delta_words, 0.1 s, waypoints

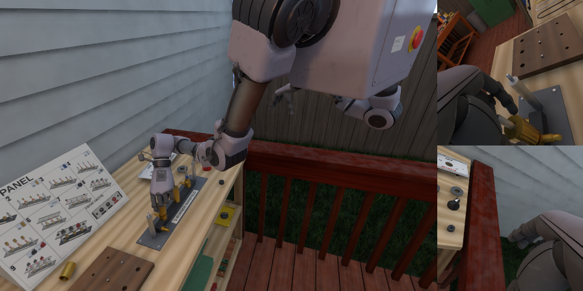R 284 400 1038, 0 100 0, -64 0 77, 96, tips 15 -12 123, 26 105 124, 5 106 125, -16 106 122, -40 102 103. L -236 583 615, -1 100 0, -5 0 100, 22, tips 15 -21 124, 23 -72 125, 5 -43 74, -11 -40 66, -27 -37 60. Base. Camera 686, -2 49 87, 100 4 0

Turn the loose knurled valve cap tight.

R right 1 near 1 tipaway 0t500500500 L right 2 near 1 ccw 1 tipright 1 open 1t500500500i500500500m500500500r500500499l500499500 B500499500
